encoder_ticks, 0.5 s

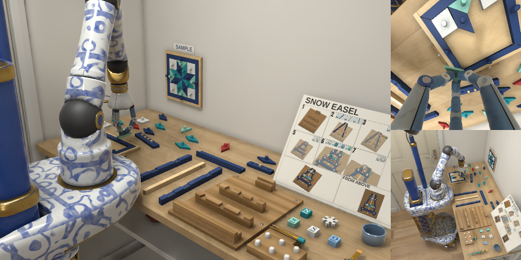R joints -28 28 14 115 -11 38 21, 381 266 92, 1 0 -100, 88 48 1, 8, tips 0 -12 146, 10 6 146, -11 6 146. Torso joints 533. Base. Camera -516 -963 696, 67 64 -37, 69 -72 0
1725,2366,2205,3353,1919,2481,2283,8,0,-12,146,10,6,146,-11,6,146,533,0,0,2048

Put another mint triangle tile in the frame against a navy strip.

1641,2412,2189,3407,1895,2383,2374,0,0,-5,143,2,1,142,-2,2,142,533,0,0,2048
